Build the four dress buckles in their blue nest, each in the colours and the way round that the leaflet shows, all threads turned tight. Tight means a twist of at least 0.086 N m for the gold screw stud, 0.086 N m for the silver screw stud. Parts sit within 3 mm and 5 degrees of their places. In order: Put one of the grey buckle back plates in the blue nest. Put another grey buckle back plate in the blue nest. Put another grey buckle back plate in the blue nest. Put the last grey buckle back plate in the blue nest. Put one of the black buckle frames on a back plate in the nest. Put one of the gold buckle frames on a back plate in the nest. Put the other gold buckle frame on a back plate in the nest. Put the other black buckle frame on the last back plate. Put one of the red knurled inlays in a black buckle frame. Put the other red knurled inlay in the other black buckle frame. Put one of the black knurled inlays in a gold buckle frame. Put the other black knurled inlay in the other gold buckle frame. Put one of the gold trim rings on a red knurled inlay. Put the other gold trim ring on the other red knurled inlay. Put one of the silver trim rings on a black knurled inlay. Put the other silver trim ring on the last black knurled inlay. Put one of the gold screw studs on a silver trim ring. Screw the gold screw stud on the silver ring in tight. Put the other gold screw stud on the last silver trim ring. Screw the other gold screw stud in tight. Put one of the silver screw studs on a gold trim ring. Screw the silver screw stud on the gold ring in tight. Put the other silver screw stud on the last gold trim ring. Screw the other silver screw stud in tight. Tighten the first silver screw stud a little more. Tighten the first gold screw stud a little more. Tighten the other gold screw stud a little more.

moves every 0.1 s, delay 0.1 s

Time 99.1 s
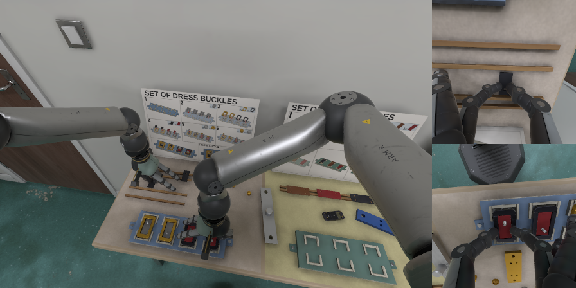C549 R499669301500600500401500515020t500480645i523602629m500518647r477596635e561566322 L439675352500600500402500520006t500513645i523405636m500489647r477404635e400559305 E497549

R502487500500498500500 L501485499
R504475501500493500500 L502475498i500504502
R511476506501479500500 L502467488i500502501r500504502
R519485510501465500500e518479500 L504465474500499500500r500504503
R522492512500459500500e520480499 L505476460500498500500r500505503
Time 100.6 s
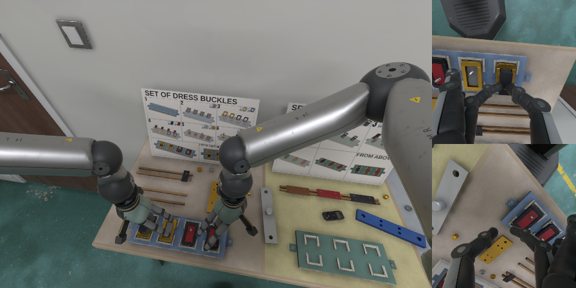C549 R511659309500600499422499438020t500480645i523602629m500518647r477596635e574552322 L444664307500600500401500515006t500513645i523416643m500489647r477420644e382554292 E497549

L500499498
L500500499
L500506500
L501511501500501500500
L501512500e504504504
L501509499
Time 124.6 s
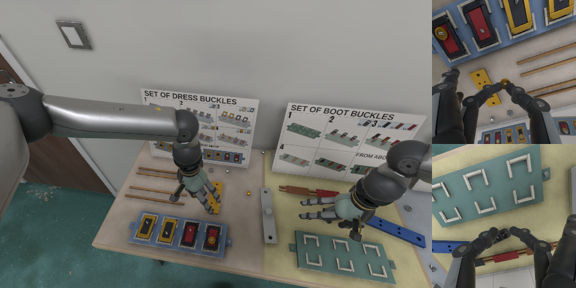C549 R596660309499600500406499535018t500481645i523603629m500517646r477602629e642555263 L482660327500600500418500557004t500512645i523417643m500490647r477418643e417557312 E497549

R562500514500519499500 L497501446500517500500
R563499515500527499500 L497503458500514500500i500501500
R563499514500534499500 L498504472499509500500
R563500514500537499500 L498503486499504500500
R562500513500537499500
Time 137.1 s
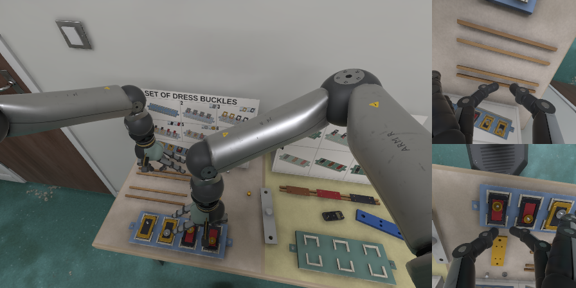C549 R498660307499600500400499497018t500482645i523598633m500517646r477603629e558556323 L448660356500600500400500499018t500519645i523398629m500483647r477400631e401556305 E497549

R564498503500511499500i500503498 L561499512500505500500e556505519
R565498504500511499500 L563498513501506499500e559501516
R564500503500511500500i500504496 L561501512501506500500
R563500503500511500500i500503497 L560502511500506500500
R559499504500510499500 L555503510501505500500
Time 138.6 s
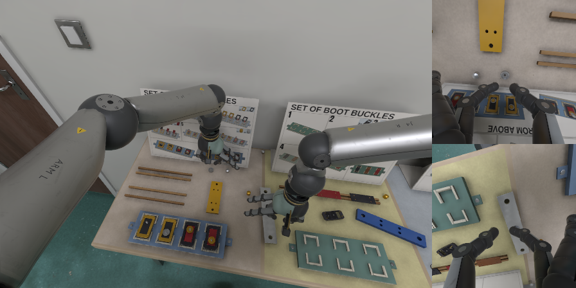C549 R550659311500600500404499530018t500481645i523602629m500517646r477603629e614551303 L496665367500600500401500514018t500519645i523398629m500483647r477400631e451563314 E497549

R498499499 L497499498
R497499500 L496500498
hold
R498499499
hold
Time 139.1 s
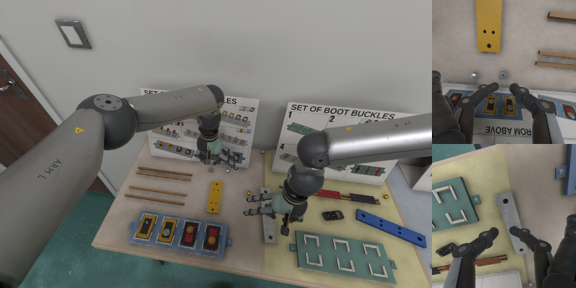C549 R550659311500600500404500530018t500481645i523602629m500517646r477603629e614551303 L495665367500600500401500514018t500519645i523398629m500483647r477400631e451563314 E497549

hold
L501510497
L502521496
L502522497
L500516499
L499508499
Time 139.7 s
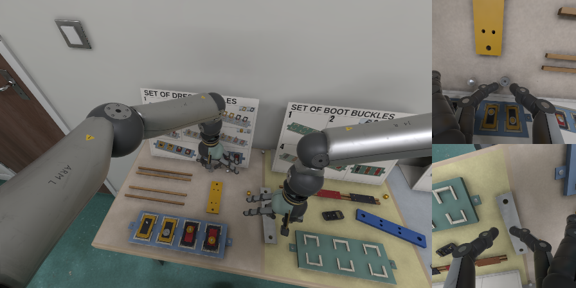C549 R550659311500600500404500529018t500481645i523602629m500517646r477603629e614551304 L496672367500600500401500514018t500519645i523398629m500483647r477400631e454568313 E497549

hold
hold
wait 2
L499499498
Rt500496500m500503500 Lt500496500m500504500r500498498
Lt500494500m500506500
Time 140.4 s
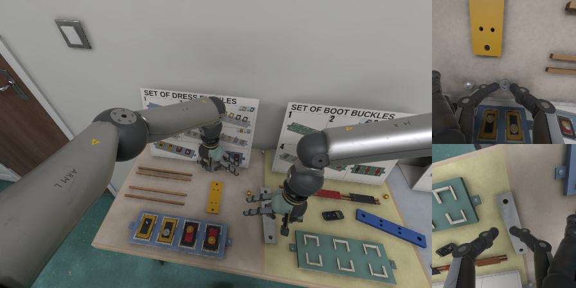C549 R550659311500600500404500529018t500481645i523602629m500517646r477603629e613551304 L496674367500600500401500514018t500519645i523398629m500483647r477400631e455569313 E497549

Rt500497500
Lt500494500m500506500
Rm500501500 Lt500494500m500506500
Lt500494500m500506500
Lt500497500m500506500
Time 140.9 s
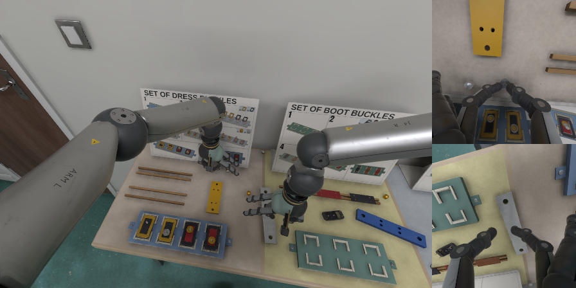C549 R550659311500600500404500530024t500478645i523602629m500520646r477603629e614551304 L496674367500600500401500514004t500512645i523398629m500490647r477400632e455569313 E497549

Lt500496498i500501501m500506497r500498498
Lt500494497i500503503m500510495r500501501
Li500506505r500504503
Lt500494497i500506505r500505504
Li500506505r500505504
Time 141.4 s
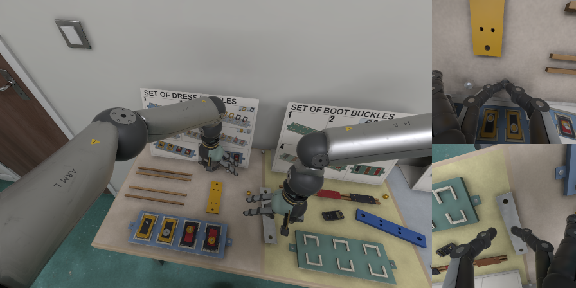C549 R550659311500600500404500530025t500478645i523602629m500520646r477603629e613551304 L496674367500600500401500514003t500512646i523400631m500491648r477403634e455569313 E497549

L499499498i500506505r500505504
L498497498i500507505r500503502
R506499500500496500500 L498490498i500507504
R517499503500487500500 L499479499i500506504
R532499506500476500500 L495470492500501500500i500506503
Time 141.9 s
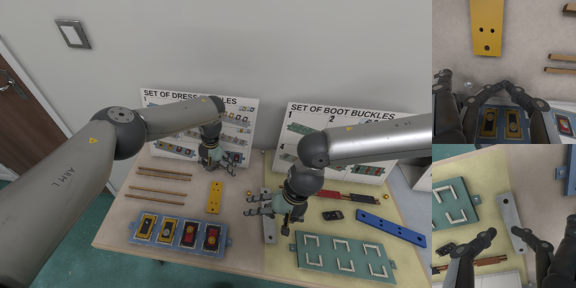C549 R551659311500600500404500527025t500478645i523602629m500520646r477603629e615551303 L496673367500600500401500514003t500512646i523410639m500491647r477410639e454568313 E497549

R545499509500466500500e530493469 L485465482500502500500i500506503e462473506
R553500512501460499500e530493465 L473472471500504500500
R556500513501458499500e529494463 L463486462500505500500
R556500512500457499500 L459498457499505500500
R558499513500456499500 L457500455499506500500
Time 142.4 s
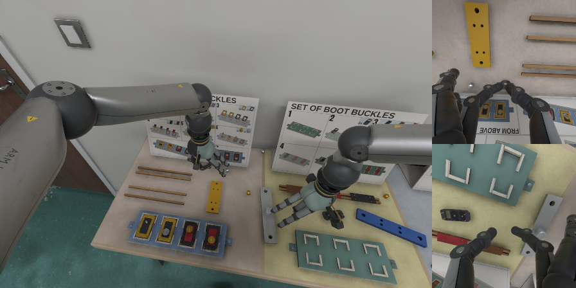C549 R575659317499600500406499467025t500478645i523602629m500520646r477603629e630548286 L485659356500600501402500519003t500512645i523417643m500491647r477412641e430557315 E497549

R557501512501457499500 L459502455499506500500
R557500512501457499500e514507473 L460500457500506500500
R555500512501458499500e509510480 L460500458499506500500
R556500512500457499500e507508485 L459500457499506500500e457496478
R556499512500457498500e504506490 L459500458500505500500e460495475
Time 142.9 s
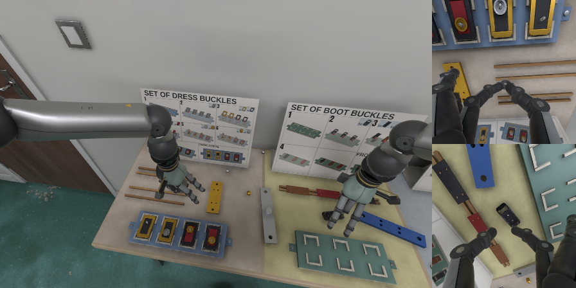C549 R606660325499600499459499409025t500478645i523602629m500520646r477603629e639551269 L464660332500600501405500530003t500512645i523417643m500491647r477412641e402556306 E497549

R557499512501457498500e502503495 L460501458500505500500
R557500512501456499500 L466502463499505500500
R557500513500456499500 L475503473499504500500
R557501513500457499500 L485504484
R555502513500458499500 L493502493
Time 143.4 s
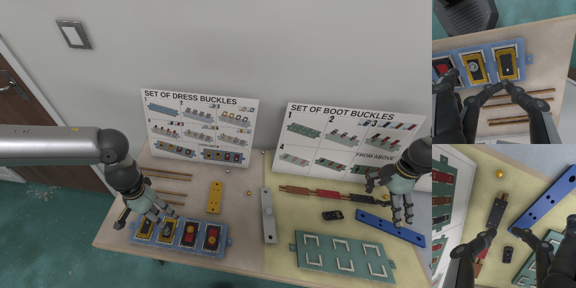C549 R638660332500600499537499407025t500478645i523602629m500520646r477603629e640553268 L445661313501600501408500539003t500512645i523417643m500491647r477412641e382555293 E497549

R546506509500465499500
R527512505501478499500e494511514
R512513501501490499500e496513508
R503507499
hold
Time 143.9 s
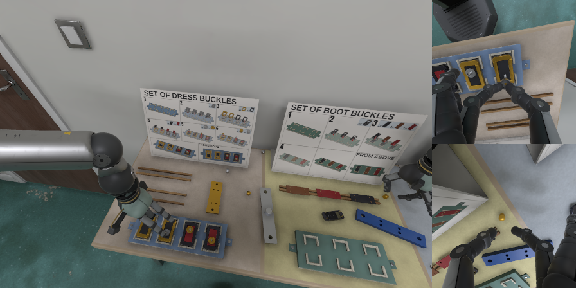C549 R657665336500600499578500438025t500478645i523602629m500520646r477603629e637556274 L444661311500600500408500539003t500512645i523417643m500491647r477412641e380556291 E497549

hold
hold
hold
R499499499500499500500
L501500499
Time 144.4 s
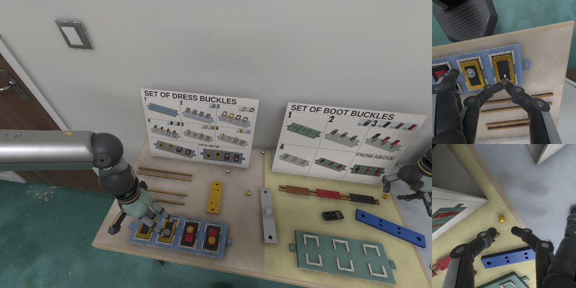C549 R657666337500600500578500438025t500478645i523602629m500520646r477603629e637557275 L444661311500600500408500539003t500512645i523417643m500491647r477412641e381556291 E497549

hold
R499498499
L499499500
hold
R499500499 L499500499
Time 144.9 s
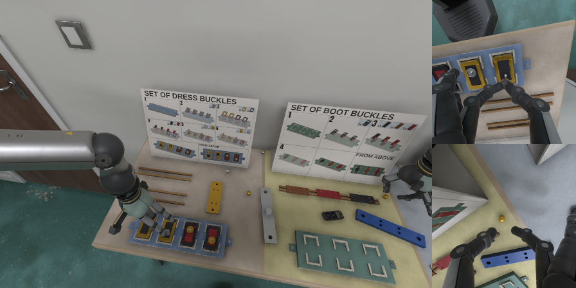C549 R657666337500600500579500439025t500478645i523602629m500520646r477603629e637557275 L444662311500600500408500539003t500512645i523417643m500491647r477412641e381556292 E497549

R500509502 L498506497
R500518506 L497512496
R500520505 L497513497
R499515502 L499511498
R499508499 L500508499
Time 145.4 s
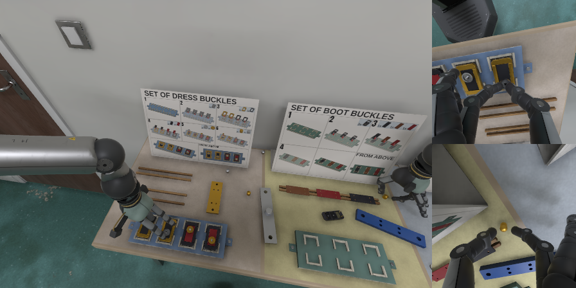C549 R658673339500600499579500439025t500478645i523602629m500520646r477603629e634560279 L443666310500600500408500539003t500512645i523417643m500491647r477412641e381558291 E497549

L499507499
L499504498
hold
hold
hold
L499500499
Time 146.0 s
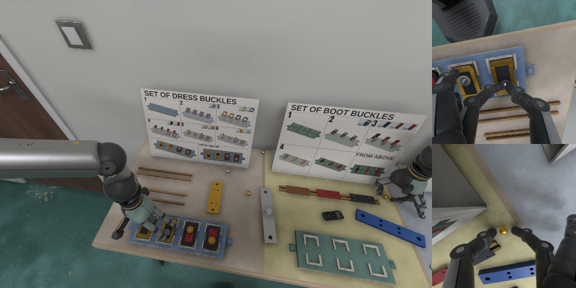C549 R658675339500600500579500439025t500478645i523602629m500520646r477603629e634561280 L444669310500600500408500539003t500512645i523417643m500491647r477412641e381560292 E497549

hold
R500498498
hold
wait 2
Rt500503500m500497500 Li500499500m500508496r500496497
Rt500505500m500496500 Lt500499498i500492495m500502497r500492494
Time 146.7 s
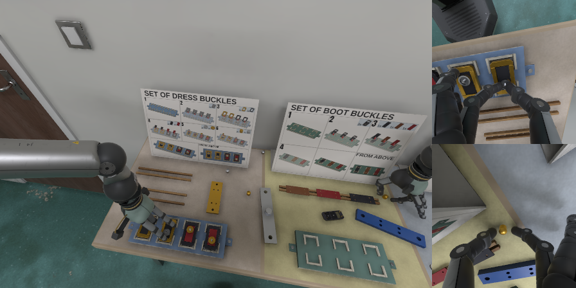C549 R658675339500600500579500439025t500478645i523602629m500520646r477603629e634561280 L443669310500600500408500539003t500512645i523417643m500491647r477412640e381560291 E497549

Rm500496500 Lt500505499i500484490m500495499r500486489
Rt500505500m500495500 Lt500507500i500484489m500492500r500487490
Rt500505500m500496500 Lt500507500i500487491
Rt500505500m500495500
Rt500500501m500498500 Lt500502500r500498498
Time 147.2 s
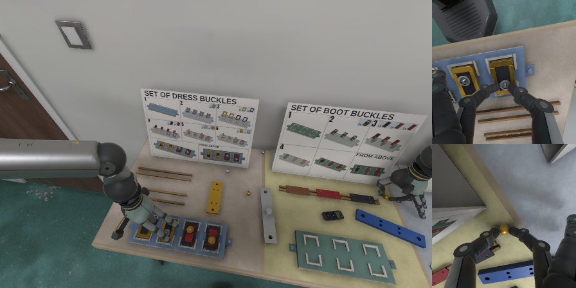C549 R658675339500600500579500439013t500484645i523602629m500515647r477603629e634561280 L443669310500600500408500539014t500517645i523400632m500485647r477400631e381560291 E497549

Rt500502499i500499501m500495498r500498501
Rt500503498i500495504m500494497r500494505 Li500498498r500499499
Rt500505498i500494505m500493498r500494505 Li500498498r500497497
R499498499i500494505r500495504
R499496499i500494505r500494504 Lr500497497
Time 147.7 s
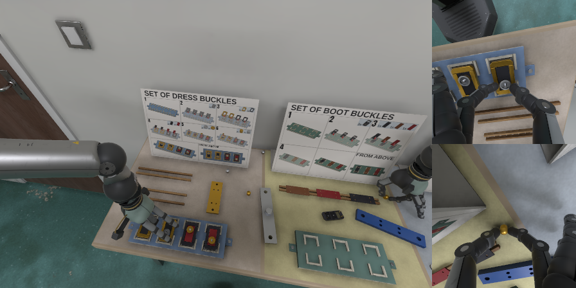C549 R658675339500600500579500439011t500485645i523598632m500513646r477598633e634561280 L443669310500600500408500539018t500519645i523399631m500483647r477400631e381560291 E497549

R499489499i500493505r500494504 L498493500r500497497
R499479499 L495481501500499500500
R492470498500498500500r500497503 L482476507500494500500
R476465495500494500500 L462482517500486500500e480486480
R460470492500490500500i500498501r500497502 L446490524500480500500e477488475
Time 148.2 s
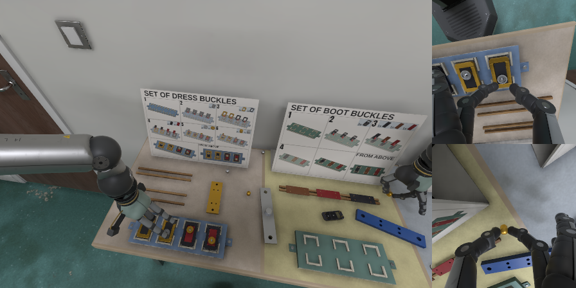C549 R657667338500600500580500440011t500485645i523590638m500514647r477591638e636557276 L440663312500600500406500535018t500519645i523399631m500483647r477400631e378557289 E497549

R447484490500486500500r500499500 L439495527500477500500
R439495490500484500500 L439497529500477500500
R439499489500484500500r500499500e501496499 L442498528500478500500
R439500489500483500500 L449498525500481500500
R439500489500483501500 L461498518500486500500
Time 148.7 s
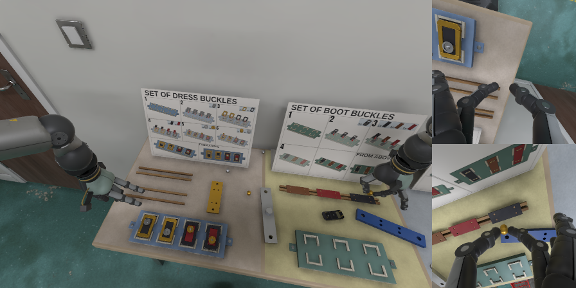C549 R630660334501600500592499461011t500485645i523588639m500514647r477589639e640554269 L410660327500600500400500496018t500519645i523399631m500483647r477400631e369553276 E497549

R439500488499483501500 L475499510501491500500
R439499489500483500500 L489499504501496501500
R440499489500484500500e488497525 L498499500e501500503
R439500488500484501500e485498530
R438499489500483501500e482499533 L501499499500500500500
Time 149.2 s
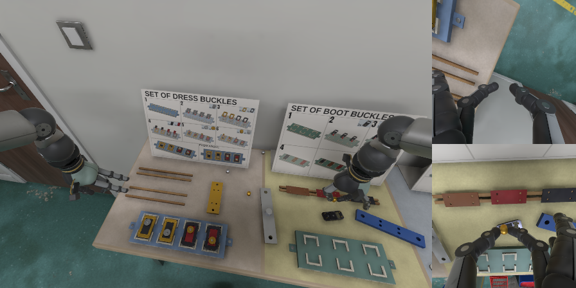C549 R597660328501600500600499492011t500485645i523588639m500514647r477588639e637553276 L398660333500600500402500481018t500519645i523399631m500483647r477400631e367553274 E497549

R439500488499483501500e476500537
R440499488499484500500e471500540
R440499489500484500500e467502540
R440500489500483501500e463503539
R439500488500483501500e456504539
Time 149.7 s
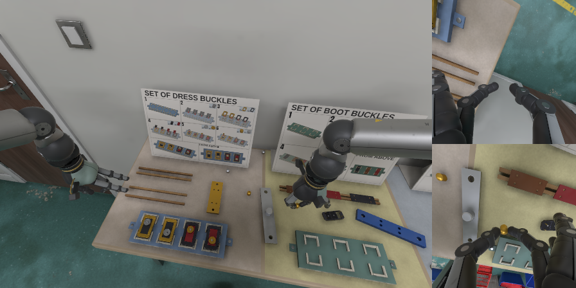C549 R564660322501600500597499523011t500485645i523588639m500514647r477588639e623553296 L399659333500600500402500481018t500519645i523399631m500483647r477400631e367553274 E497549

R439499488500483501500e453502538
R439499489500483501500
R441499489500484500500
R440499488500483500500
R440500488500483501500
